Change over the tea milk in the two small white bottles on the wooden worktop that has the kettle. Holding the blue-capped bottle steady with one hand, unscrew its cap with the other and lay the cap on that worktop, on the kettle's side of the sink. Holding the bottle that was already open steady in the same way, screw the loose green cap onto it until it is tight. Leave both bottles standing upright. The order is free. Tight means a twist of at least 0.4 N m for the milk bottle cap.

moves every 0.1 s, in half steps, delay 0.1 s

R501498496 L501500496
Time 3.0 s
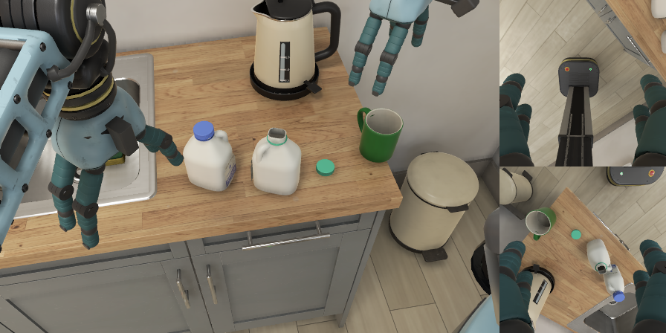C551 R548606384500600500440500420112t519434631i519566631m481566631r481434631e615565349 L462600323500600500560500580112t519566631i519434631m481434631r481566631e454563249

R501502496 L501502496
R501512496e498514502 L501512496e503514504
R501526496e498528502 L501526496e503528504
R501542496e498544502 L499542496e503544504
R500554498e498554502 L499556496e500554502
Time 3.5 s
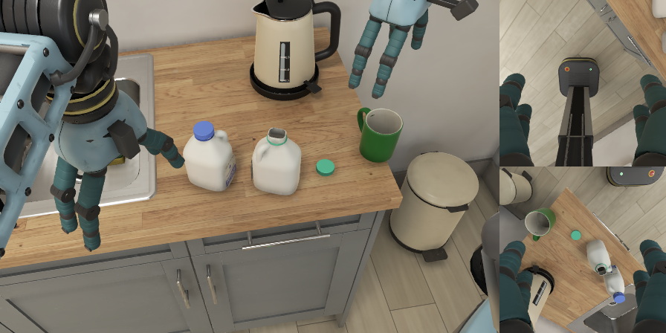C551 R548608384500600500440500420112t519434631i519566631m481566631r481434631e615566349 L462602323500600500560500580112t519566631i519434631m481434631r481566631e454565249

R500564498e500558502 L500566498e498562502
R501562496e500558502 L501564496e498560502
R501558496e500556502 L501558496e498558502
R501552496e500554502 L501552496e500554502
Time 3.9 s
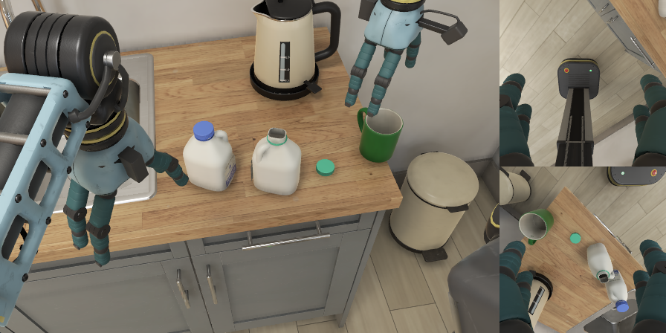C551 R548618384500600500440500420112t519434631i519566631m481566631r481434631e615575349 L462612324500600500559500580112t519566631i519434631m481434631r481566631e454574249

R501548496e498552502 L501548496e502552502
R501550496e498552500 L501550496e503552504
R502552498e498554500 L501552496e502554502
R502552498e498556502 L501554496e502556502
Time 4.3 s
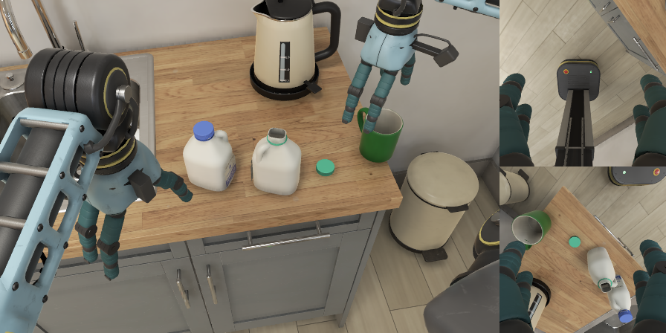C551 R548626384500600500440500420112t519434631i519566631m481566631r481434631e616583349 L462620323500600500559500580112t519566631i519434631m481434631r481566631e454582249

R502552498e498556502 L499552496e503556504
R501552496e498556502 L499552496e503556504
R501554496e498556502 L501554496e503556504
R501552496e498556502 L501554496e503556504
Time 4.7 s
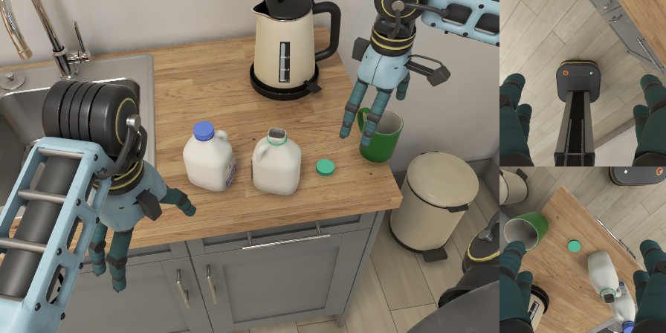C551 R548635384500600500440500420112t519434631i519566631m481566631r481434631e615592349 L462629323500600500560500580112t519566631i519434631m481434631r481566631e454591249

R501552496e498556502 L501552496e503556504
R501544496e496554503 L502544498e505552503
R500532498e496544503 L502532498e507542505
Re496528503
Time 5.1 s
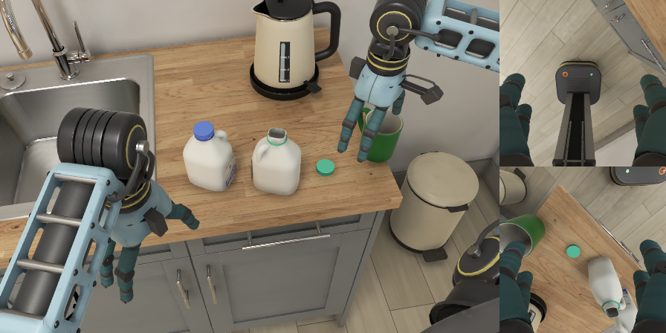C551 R548644384500600500440500420112t519434631i519566631m481566631r481434631e616601349 L462638323500600500560500580112t519566631i519434631m481434631r481566631e454600249

hold
R501502496
hold
hold
L499502496
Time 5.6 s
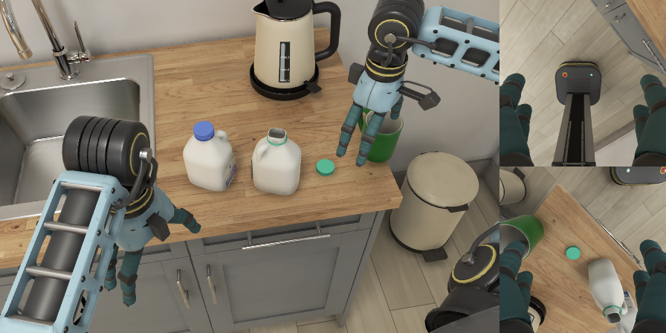C551 R548646384500600500440500420112t519434631i519566631m481566631r481434631e615605349 L462640323500600500560500580112t519566631i519434631m481434631r481566631e455603249

hold
R500498498
R499498508501506504500e501512506
R498496525500514512500e502526512
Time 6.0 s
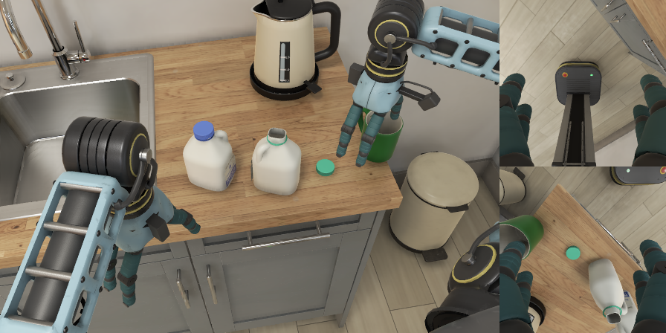C551 R548646384500600500440500420112t519434631i519566631m481566631r481434631e615605349 L462640323500600500560500580112t519566631i519434631m481434631r481566631e454603249

R494496546500524520500e502550522
R490496567497534529500e496572533
R481500583494542536500e486590543
R469508595489550539500e469604552
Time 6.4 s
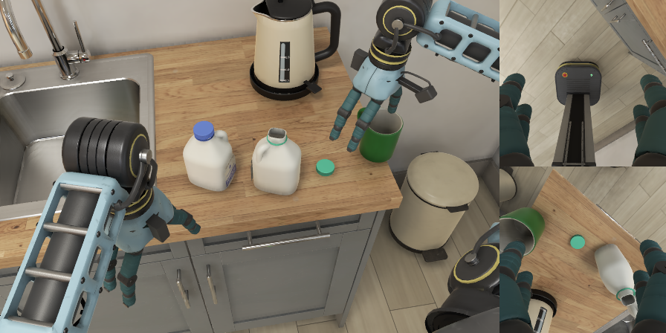C551 R547645392488599499430491429112t519434631i519566631m481566631r481434631e616611352 L462640323500600500560500580112t519566631i519434631m481434631r481566631e454603249

R449518601484554537500
R423524600478554535500e409604568 Le501502504
R393526591475554529500e380592567
R359518575473550521500e347568563
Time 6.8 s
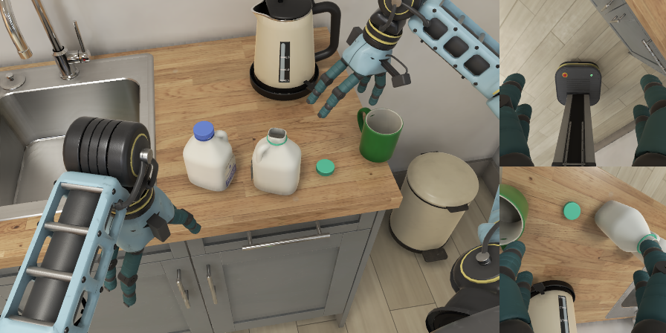C551 R539648409467594496417469454112t519434631i519566631m481566631r481434631e608628361 L462640323500600500560500580112t519566631i519434631m481434631r481566631e454603249

R330504549474546511500e323532553
R309480523478540502500e309496535
R302452496486536492500e302460516
R307424470497534484500e309428490
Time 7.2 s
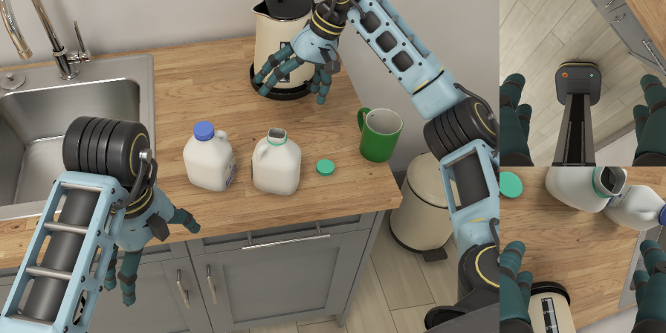C551 R512649418459591490411458481112t519434631i519566631m481566631r481434631e582636371 L462640324500600500560500580112t519566631i519434631m481434631r481566631e454603249

R326400450507532480500
R353382439514534479500
R382372434523534480500
R411372433525532483500
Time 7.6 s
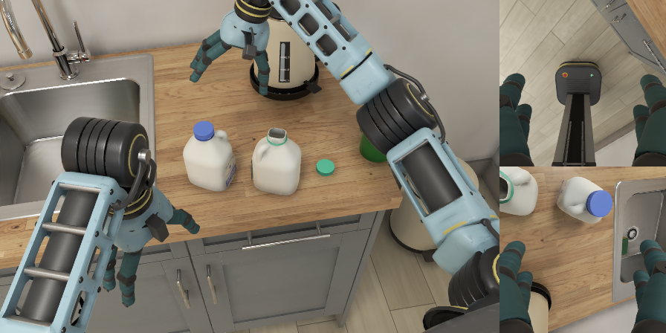C551 R484634412469595498405469497112t519434631i519566631m481566631r481434631e553623368 L462640323500600500560500580112t519566631i519434631m481434631r481566631e454603249

R438382436526530487500
R459400444524526489500
R476424458519520492500
R489452472513512496500
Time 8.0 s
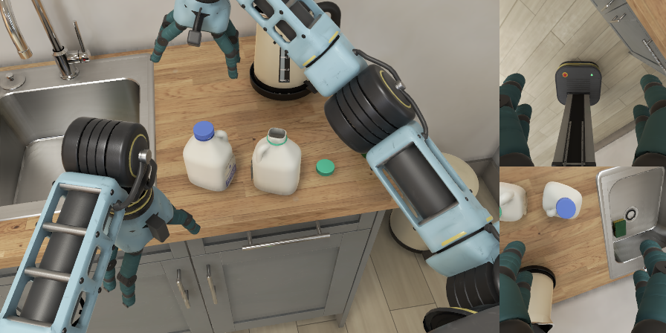C551 R474616403478596515403476509112t519434631i519566631m481566631r481434631e538607357 L462640323500600500560500580112t519566631i519434631m481434631r481566631e455603249

hold
R501490492
hold
hold
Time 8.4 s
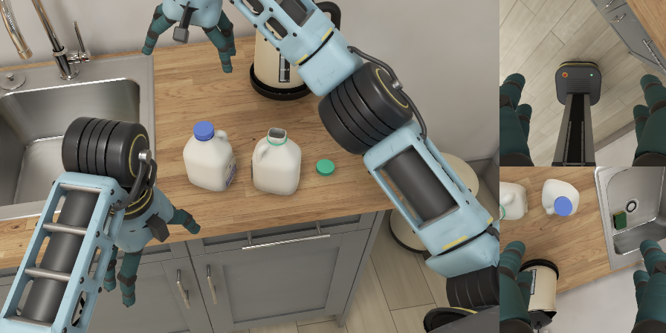C551 R473612401480596520403477512112t519434631i519566631m481566631r481434631e535602353 L462640323500600500560500580112t519566631i519434631m481434631r481566631e455603249

L501498496
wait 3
R504500491
hold
R504500491
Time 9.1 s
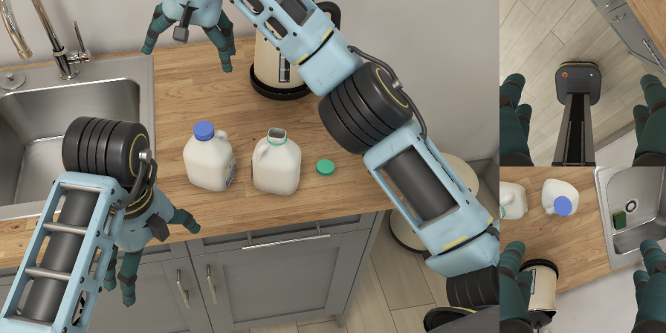C551 R473612401480596520403477512112t519434631i519566631m481566631r481434631e535602353 L462640323500600500560500580112t519566631i519434631m481434631r481566631e455603249

hold
hold
hold
R501526496497502496500t500503500i500497500m500497500r500503500
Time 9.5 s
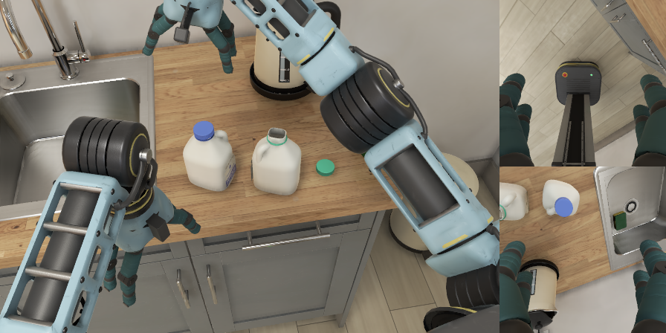C551 R473612401480596520403477512112t519434631i519566631m481566631r481434631e536603354 L462640323500600500560500580112t519566631i519434631m481434631r481566631e455603249

R501552496492502491500t500512500i500488500m500488500r500512500
R502584498488500488500
R502602498485500484500t500511500i500489500m500489500r500511500
R502612498483500483500t500511499i500490499m500490499r500510499
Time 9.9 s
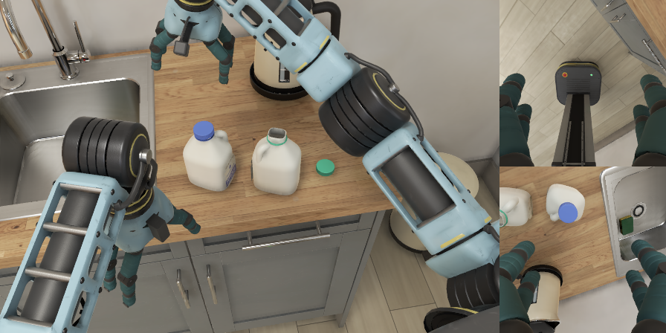C551 R473620401484597516402482513095t519445631i519556632m481556632r481444632e536607356 L462640323500600500560500580112t519566631i519434631m481434631r481566631e455603249

R501614496483500483500t500511500i500489500m500489500r500511500
R501604496485500482500t500511500i500489500m500489500r500511500
R501590496487500486500t500505500i500488500m500488500r500512500
R501560496t500505500i500496500m500496500r500504500
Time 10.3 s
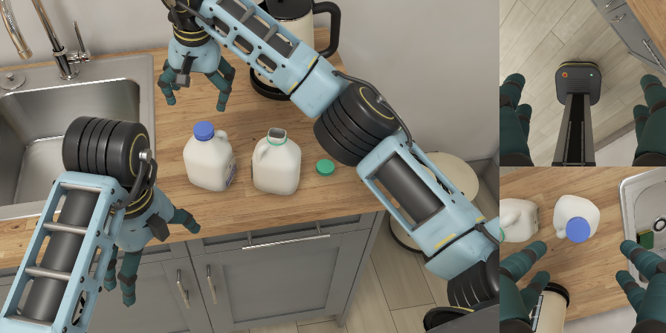C551 R473639401494600506401493514070t519458631i519544631m481544631r481456631e535615358 L462640324500600500560500580112t519566631i519434631m481434631r481566631e454603249

R501530496495500495500t500505500i500496500m500496500r500504500
R503510495498500498500t500504500i500495500m500495500r500505500
Rt500514499i500478497m500478497r500522497
Rt500506499i500492499m500492499r500508499
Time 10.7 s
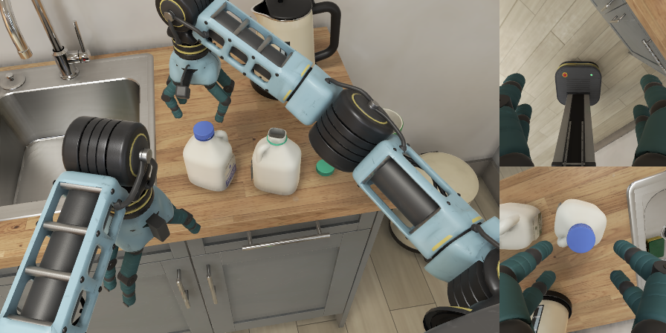C551 R473644401497600503401496514059t519463631i519538631m481538631r481462631e533618358 L462640323500600500560500580112t519566631i519434631m481434631r481566631e454603249

Rt500498500i500503500m500503500r500497500
R501504494500494500500t500504501i500496501m500496501r500504501
R500514490500484498500t500505501i500496501m500496501r500504501
R499530486500472498500t500505500i500495500m500495500r500505500
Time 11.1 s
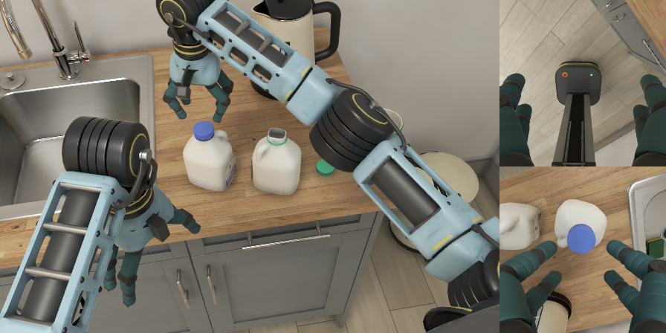C551 R473645401497600503401496513045t519469631i519530631m481530631r481470631e533618358 L462640323500600500560500580112t519566631i519434631m481434631r481566631e455603249

R501546484499466496500t500506500i500495500m500495500r500505500
R501554486500470498500t500506500i500494500m500494500r500506500
R502552489500480498500
R503540493500488500500t500506500i500495500m500495500r500505500
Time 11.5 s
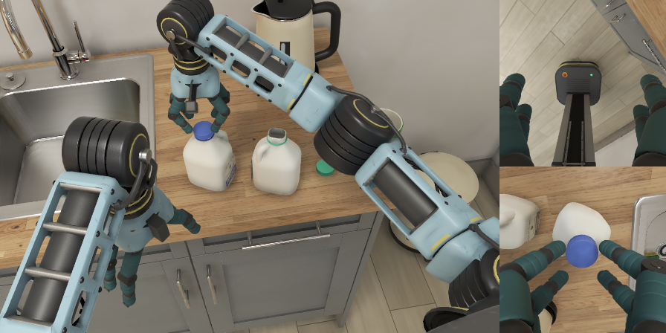C551 R473652399498600502400498496031t519477631i519523631m481523631r481477631e535623360 L462640323500600500560500580112t519566631i519434631m481434631r481566631e455603249

Rt500506500i500494500m500494500r500506500
R501510496498498500500t500506500i500494500m500494500
Rt500506500i500494500m500499500r500500499
R501500496t500505498i500493497m500492497r500508497
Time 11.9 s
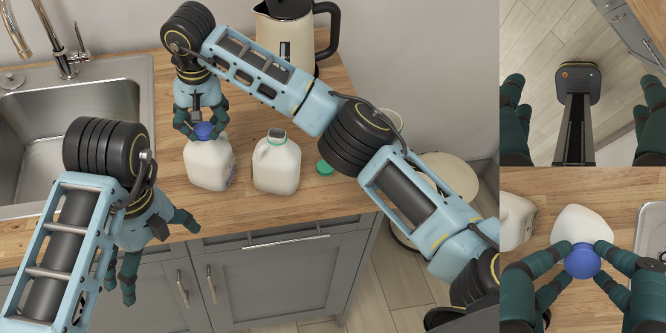C551 R473656399498600502400498493020t519482632i519518632m481519632r481481632e537626362 L462640323500600500560500580112t519566631i519434631m481434631r481566631e454603249

Rt500512495i500482492m500480492r500520492
R501500496t500519490i500472485m500470484r500531485
Rt500517492i500474487m500471486r500529486
Rt499512495i500481491m500478490r500523490
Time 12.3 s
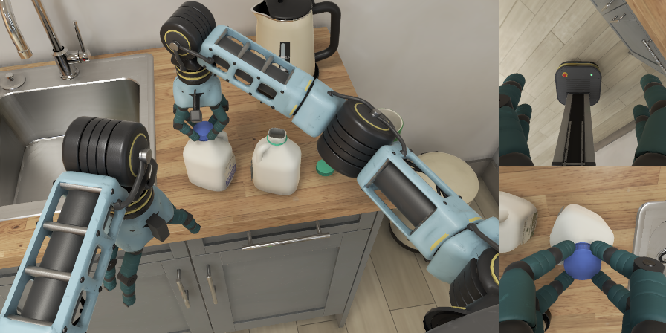C551 R473656399498600501400498493013t520486630i519515630m481517630r481483631e537626362 L462640324500600500560500580112t519566631i519434631m481434631r481566631e455603249

Ri500480491
hold
hold
R501488496
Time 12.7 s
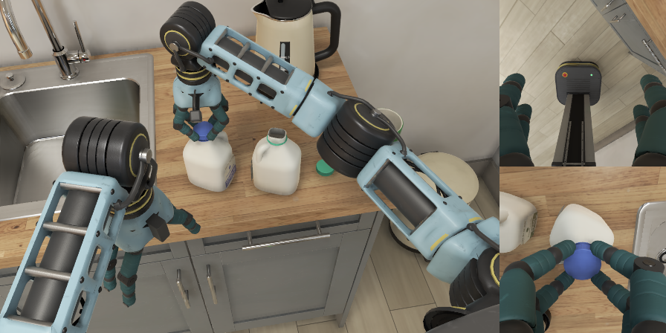C551 R473656399498600501400498493014t520486630i519515630m481517630r481483631e537626362 L462640323500600500560500580112t519566631i519434631m481434631r481566631e454603249

R501472494500498500500
R502464487500490500500
R502464475502478500500t499513494i500477489m500476488r500525488
R501470463502468500500t499515493i500474487m500473486r500528486
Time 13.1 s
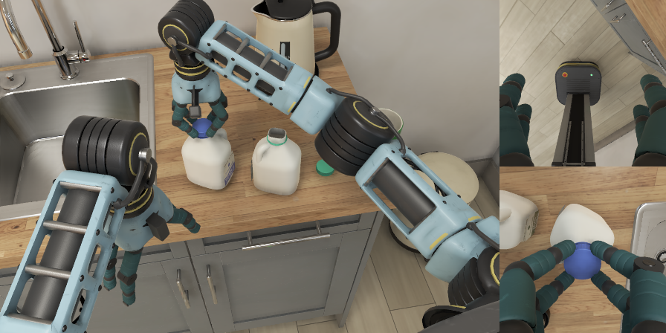C551 R472653398498600501400498490014t520486630i519515630m481517630r481483631e536625361 L462640324500600500560500580112t519566631i519434631m481434631r481566631e454603249

R500482457502460500500t499517492i500472485m500470484r500531484
R501496459500460500500
R499514464500464500500e514508510
R501524471498474500500r501530484e514506510
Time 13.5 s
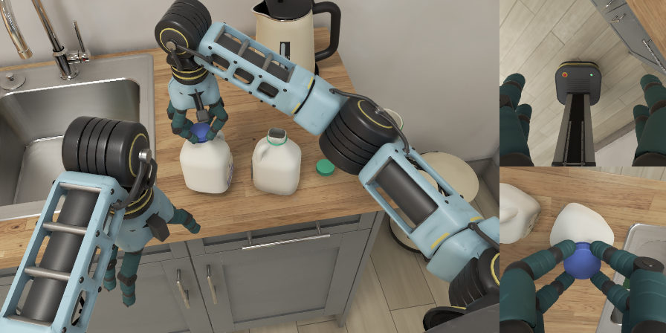C551 R472651393498600502405498470013t520486630i519515630m481516630r481483631e538625362 L462640323500600500560500580112t519566631i519434631m481434631r481566631e454603249

R501528482500484500500e512504508
R502522489e509502504
R503512493e502502502
hold
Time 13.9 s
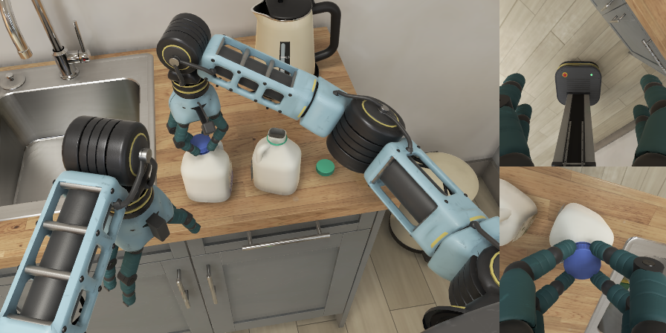C551 R472656390498600502408498461013t520486630i519515630m481516630r481483631e541627364 L462640324500600500560500580112t519566631i519434631m481434631r481566631e454603249

hold
hold
hold
Rt498516493i501472485m501471485r501530484 L506504501504502497500
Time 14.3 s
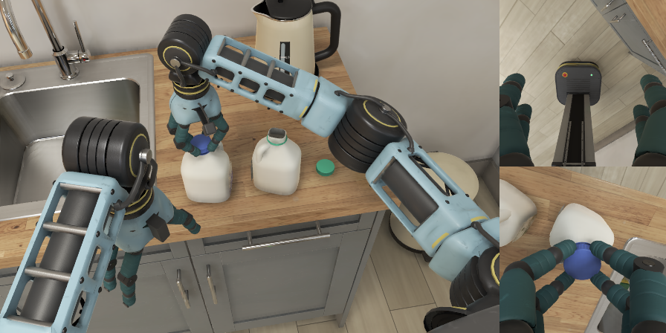C551 R472656390497600502408498461013t520486630i519515630m481516630r481483631e541627364 L462640323500600500560500580112t519566631i519434631m481434631r481566631e454603249

Ri501472485m501471485r501530484 L522514510508508488500
Ri501472485m501471485r501530484 L547530522515516473500e488522500
Ri501472485m501471485r501530484 L577542535525524457500e482534499
Ri501472485m501471485r501530484 L610548547536530439500e475546496
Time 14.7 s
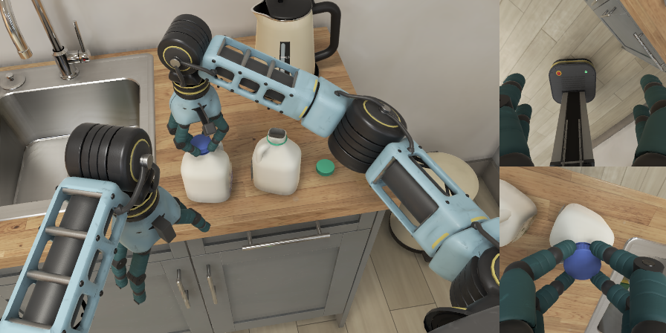C551 R472656390497600502408498461013t520486630i519515630m481516630r481483631e541627364 L466643326508600504563492577112t519566631i519434631m481434631r481566631e454605249

Ri501472485m501471485r501530484 L638540554545530423500e468566494
Ri501472485m501471485r501530484 L661520556556526406500e464578492
Ri502472485m502471485r502530484 L669488555564514393500e460592483
Ri502472485m502471485r502530484 L654444551566496380500e461596475
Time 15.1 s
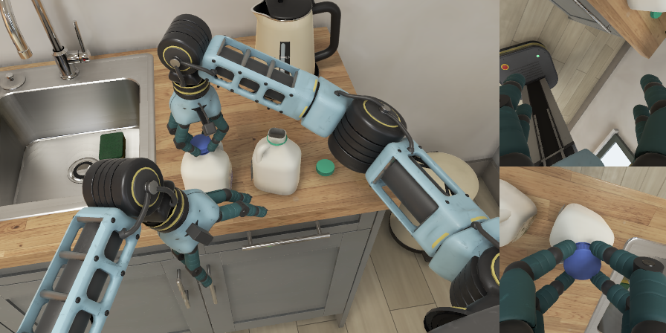C551 R472656390497600501408498461013t520486630i519515630m481516630r481483631e541627364 L490649335550584522562448559112t519566631i519434631m481434631r481566631e449613249

Ri502472485m502471485r502530484 L615396550560472371500e464592468
Ri502472485m502471485r502530484 L552354553549446365500e463582456
Ri502472484m502471484r502530483 L478340559528424365500e466566449
Ri502472484m502471484r502530483 L409358559505408369500e470552447
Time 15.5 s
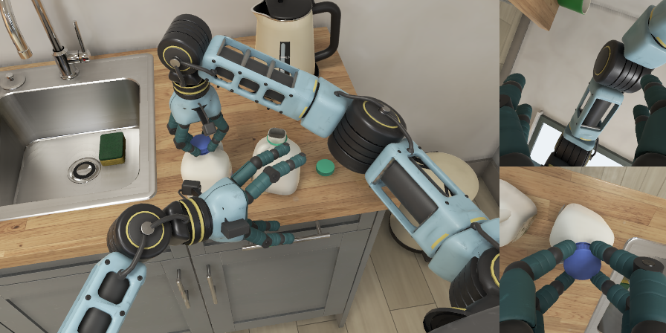C551 R472656390497600501408498461013t520486630i519515630m481516630r481483631e541627364 L509631345583523551501408540112t519566631i519434631m481434631r481566631e443626244

Ri502472484m502471484r502530483 L361410552477402376500e471542440
Ri502472485m502471485r502530484 L336476538455404388500
Rt498516493i502472485m502471485r502530484 L337544520437410402500e480536445
Ri502472485m502471484r502530484 L357598496424420416500e482528444
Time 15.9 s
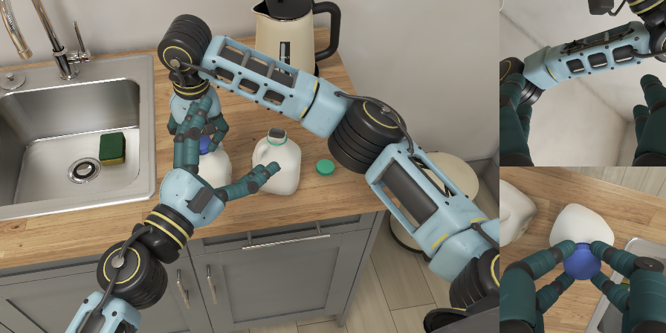C551 R472656390497600502408498461013t520486630i519515630m481516630r481483630e541627364 L487616354547486587427438529112t519566631i519434631m481434631r481566631e439633235

Ri502472484m502471484r502530483 L389634471416434430500e487528454
Ri502472484m502471484r502530483 L426650449415450444500e490522457
Ri502472484m502471484r502530483 L456644435419464456500e491512461
Ri502472484m502471484r502530483 L479624431429476466500e495508470
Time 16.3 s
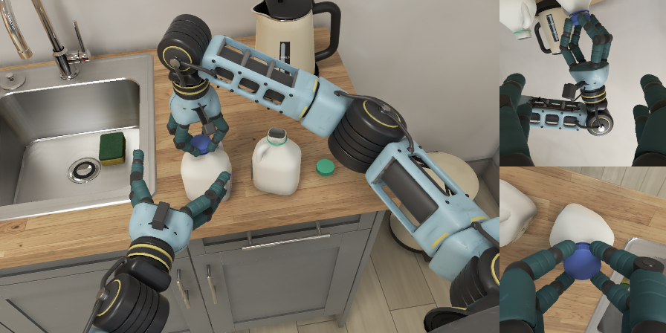C551 R472656390498600502408498461013t520486630i519515630m481516630r481483630e541627364 L468637351513517598403482516112t519566631i519434631m481434631r481566631e436637227

Ri502472484m502471484r502530483 L495598438443486476500e496506480
Ri502472485m502471484r502530483 L502566455461492485500
Ri502472485m502471484r502530483 L503538471476496492500
Ri502472484m502471484r502530483
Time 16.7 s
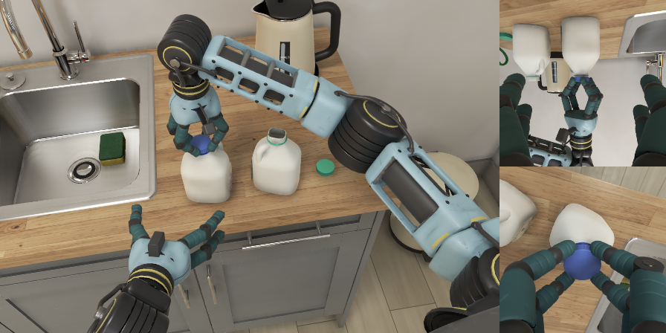C551 R472656390497600502408498461013t520486630i519515630m481516630r481483630e541627364 L467653342509544589401499510112t519566631i519434631m481434631r481566631e435639222

Ri502472484m502471484r502530483 L503504493
Ri502472484m502471484r502530483
Ri503472485m503471484r503530483
Ri503472485m503471484r503530483
Ri503472485m503471484r503530483
Ri503472485m503471484r503530483
Ri503472485m503471484r503530483 L502498498
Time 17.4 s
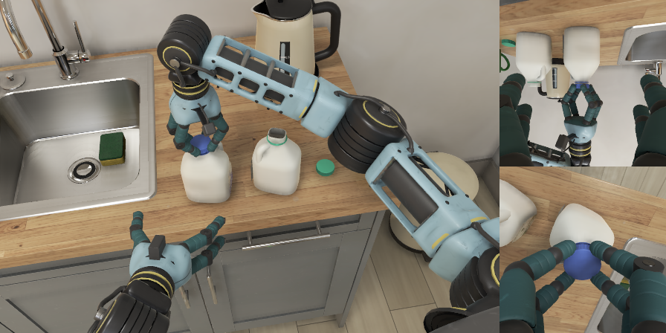C551 R472656390498600502408498461013t520486630i519515630m481516630r481483630e541627364 L467654341508547588400500510112t519566631i519434631m481434631r481566631e435639222

Ri503472484m503471484r503530483 L504498497
Ri503472484m503471484r503530483
Ri503472485m503471484r503530483
Ri503472485m503471484r503530483 L502498498
Ri503472484m503471484r503530483
Ri503472484m503471484r503530483
Ri503472485m503471484r503530483 L501506508
Ri503472485m503471484r503530483 L503520530
Ri503472485m503471484r503530483 L506540558
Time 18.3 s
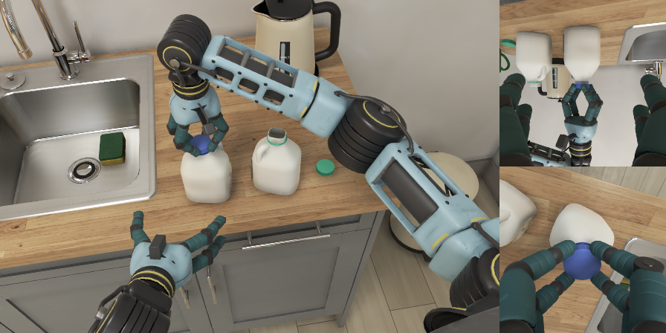C551 R472656390498600502408498461013t520486630i519515630m481516630r481483630e541627364 L467654342508547588400500510112t519566631i519434631m481434631r481566631e435639222

Rt497515494i503472485m503471484r503530483 L509554584
Ri503472485m503471484r503530483 L510564598
Ri503472485m503471484r503531483 L511568606500500500500
Rt498516493i503473485m503471484r503531483 L512568608
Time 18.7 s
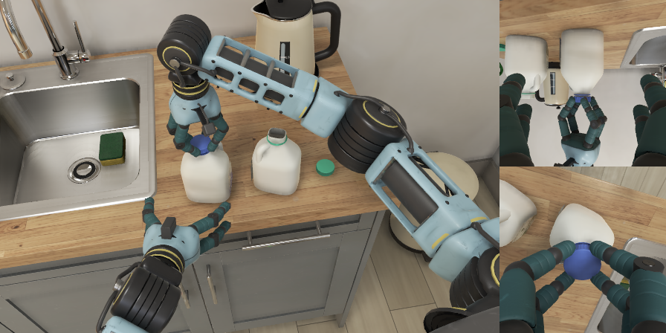C551 R472656390498600502408498461013t519485630i519515630m481516630r481483630e541627364 L468663355509547588401500510112t519566631i519434631m481434631r481566631e438642232

Ri503473485m503471484r503531483 L512566610
Ri503473485m503471484r503531483 L512564610
Ri503473485m503471484r503531483 L512562608
Ri503473485m503471484r503531483 L510554600
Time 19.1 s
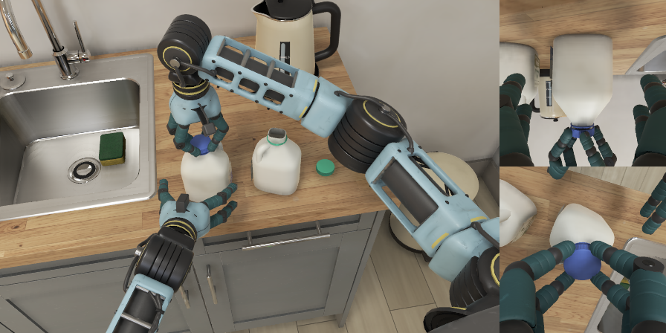C551 R472656390497600502408498461013t519485630i519515630m481516630r481483630e541627364 L470674373510548587401500511112t519566631i519434631m481434631r481566631e448646248

Ri503473485m503471484r503531483 L508542586
Ri503473485m503471484r503531483 L506528564
Ri503473485m503471484r503531483 L505516536
Ri503473485m503471484r503531483
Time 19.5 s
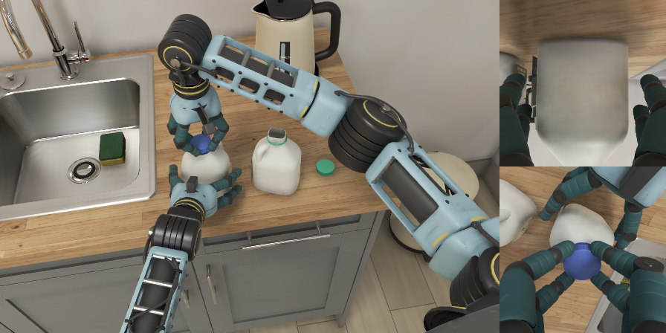C551 R472656390497600502408498461013t519485630i519515630m481516630r481483630e541627364 L472681387509547588401500511112t519566631i519434631m481434631r481566631e461647261

Ri503473485m503471484r503531483
Ri503473485m503471484r503531483
Ri504473485m503471484r503531483
Ri504473485m503471484r503531483
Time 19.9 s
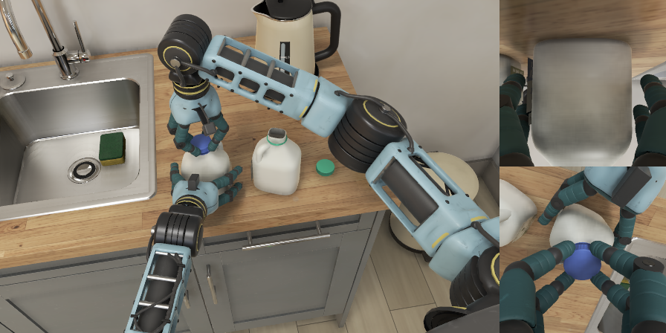C551 R472656390497600502408498461013t519485630i519515630m481516630r481483630e541627364 L472682388509547588401500510112t519566631i519434631m481434631r481566631e464647263

Ri504473485m504471484r503531483
Ri504473485m504471484r503531483
Ri504473485m504471484r504531483 L501496494
Ri504473485m504471484r504531483
Ri504473485m504471484r504531483
Ri504473485m504471484r504531483 L501498494
Ri504473485m504471484r504531483
